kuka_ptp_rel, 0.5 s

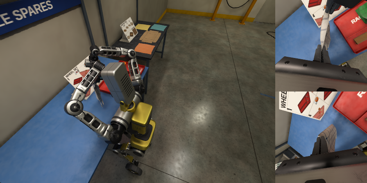R joints 148 36 -112 86 -49 87 90, 438 -147 335, 29 22 -93, -62 -70 -35, 2. L joints 136 5 -78 87 -72 100 41, 347 -61 334, 47 -7 -88, -65 -70 -29, 3. Torso joints 314. Base. Camera -219 475 1005, 25 -63 -74, -93 -37 0

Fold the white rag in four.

R: PTP_REL {A1 5.89, A2 9.21, A3 1.34, A4 4.55, A5 -5.82, A6 4.91, A7 10.08}
R: GRIP(0.0)
L: PTP_REL {A1 0.84, A2 -4.66, A3 3.44, A4 -6.90, A5 -2.45, A6 -3.08, A7 -12.27}
L: GRIP(4.6)
SET_torso({t1 -0.9})
